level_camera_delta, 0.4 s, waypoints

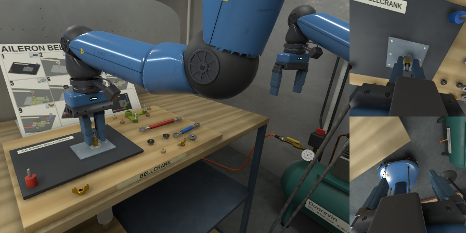R 386 177 706, 0 100 0, 94 0 35, 94. L -198 249 475, 0 100 0, 72 0 69, 22. Camera 308, 1 37 93, 100 -2 0

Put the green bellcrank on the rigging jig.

R500500500 L500487500
